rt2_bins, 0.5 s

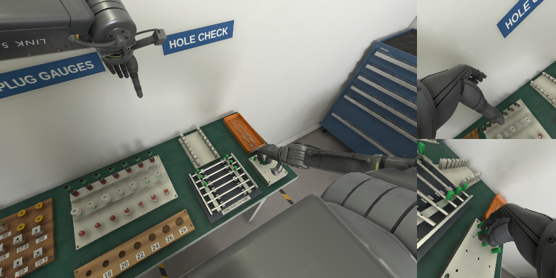R 369 -430 893, 7 0 -100, 100 2 7, 5, tips 13 29 104, 17 48 104, 3 46 105, -8 34 55, -18 33 50. L 562 -65 1278, 0 0 -100, -100 0 0, 81, tips 13 10 103, 18 -89 104, 3 -90 105, -11 -90 102, -24 -88 86. Base. Head -29 52. Camera 120 -39 1556, 54 -30 -79, -48 -88 0

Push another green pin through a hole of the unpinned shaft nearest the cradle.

0 128 184 148 128 128 128 255 128 128 128 128 128 128 128 128 128 128 128 128 128 128 128 128 128 128 128 128 128 0 128 128 128 128 128 128 128 128 128 128 128 128 128 128 128 128 128 128 128 128
